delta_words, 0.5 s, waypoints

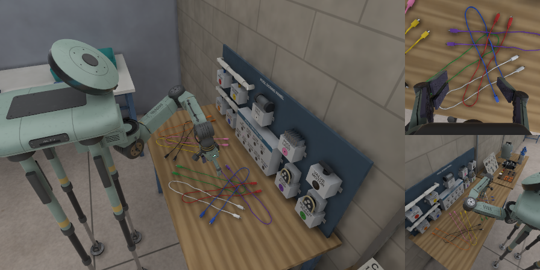R 48 906 868, 16 98 10, 53 0 -85, 98. Base. Camera 1072, 0 63 77, 100 0 0

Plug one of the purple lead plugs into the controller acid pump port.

R right 63 down 39 away 100 ccw 50 close 67
